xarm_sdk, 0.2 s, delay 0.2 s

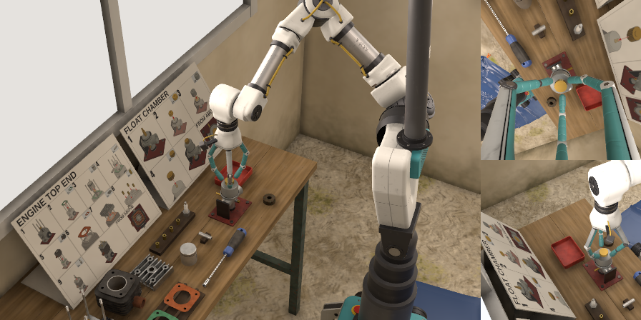R 523 12 130, -1 0 -100, 44 -90 0, 38, tips 0 -26 199, 23 10 199, -20 16 199. Camera -106 1427 1544, 29 -70 -65, -93 -38 -1
arm.set_servo_cartesian([523.1, 12.2, 129.8, -179.8, 0.3, 25.8])
arm.set_gripper_position(184)
arm.move_thumb(0.0, -25.8, 198.6)
arm.move_index(22.6, 9.7, 198.8)
arm.move_middle(-20.1, 15.7, 199.1)

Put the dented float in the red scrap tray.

arm.set_servo_cartesian([509.6, 4.8, 165.3, -184.1, 1.2, 49.3])
arm.set_gripper_position(283)
arm.move_thumb(0.0, -34.8, 199.6)
arm.move_index(30.5, 17.4, 199.9)
arm.move_middle(-29.8, 18.6, 199.1)
